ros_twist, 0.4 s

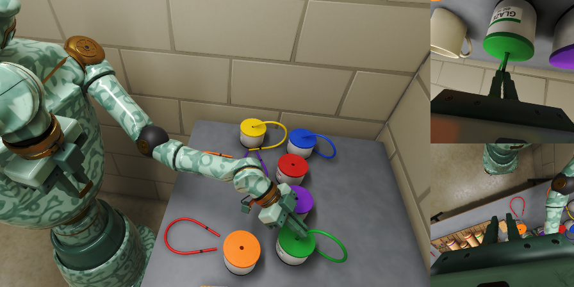R 344 -116 398, 0 9 -100, -10 99 9, 18. L 770 101 131, 81 -14 -57, 15 99 -2, 6. Camera 677 -288 805, -25 64 -73, 93 37 0

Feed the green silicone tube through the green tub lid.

right_twist: {linear: {x: 0.000, y: 0.000, z: 0.000}, angular: {x: 0.00, y: 0.00, z: 0.00}}
right_gripper: {position: 0.018}
left_twist: {linear: {x: -0.001, y: -0.002, z: -0.022}, angular: {x: 0.03, y: 0.13, z: 0.00}}
left_gripper: {position: 0.000}
